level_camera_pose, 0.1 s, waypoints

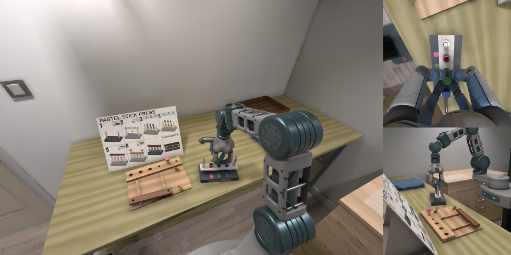R 141 611 526, 1 100 1, 66 -1 76, 16, tips 0 -18 157, 17 0 157, 0 17 157, -18 0 157. Base. Camera 724, 0 61 79, 100 0 0
R535653382501600501566499576016t500500500i500500500m500500500r500500500 B500500500

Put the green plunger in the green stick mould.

R535653382501600501566499576002t500510495i483500491m500482490r517500491
